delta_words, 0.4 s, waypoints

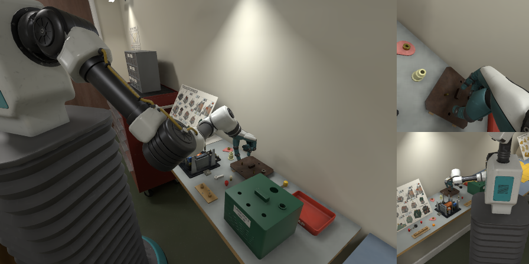R 185 452 674, 9 99 -14, 87 -1 50, 25, tips 15 19 125, 15 75 126, 6 43 74, -10 41 66, -22 39 60. Base. Camera 1333, -1 44 90, 100 3 0

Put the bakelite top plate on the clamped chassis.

R right 37 down 15 ccw 1 close 1t500500500i499499500m500500500r500500500l500500499 B500500500
